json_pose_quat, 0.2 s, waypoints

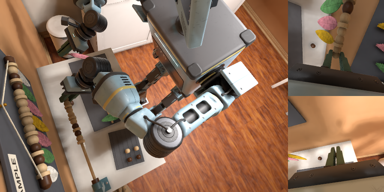R 507 -242 213, 78 -6 -63, -9 -100 -1, 5. L 572 -34 219, 64 -5 -77, 76 -8 64, 23. Base. Camera 549 265 919, -34 -22 -92, -84 51 19
{"right": {"position": [0.507, -0.242, 0.213], "rotation": [0.014, 0.901, -0.041, 0.433], "gripper": 0.005}, "left": {"position": [0.572, -0.034, 0.219], "rotation": [0.249, 0.698, 0.630, 0.233], "gripper": 0.023}, "base": [0.000, 0.000, 0.000]}

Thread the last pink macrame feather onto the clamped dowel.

{"right": {"position": [0.506, -0.242, 0.213], "rotation": [0.014, 0.900, -0.042, 0.433], "gripper": 0.000}, "left": {"position": [0.572, -0.019, 0.219], "gripper": 0.000}}
